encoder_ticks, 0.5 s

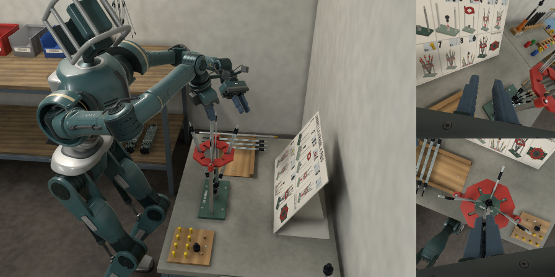R joints 111 22 -88 93 -77 86 28, 468 -12 387, 19 18 -97, 70 -71 0, 4. L joints 42 67 -39 111 -91 45 3, 525 229 279, 59 -60 -54, -57 -78 26, 21. Torso joints 371. Base. Camera 828 -1162 1149, -25 78 -58, 95 30 -2
3316,2298,1050,3105,1174,3023,2366,4,2526,2808,1608,3316,1010,2562,2085,21,371,0,0,2048

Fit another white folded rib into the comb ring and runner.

3271,2321,1051,3132,1162,2996,2253,0,2565,2714,1484,3216,671,2787,2451,21,371,0,0,2048
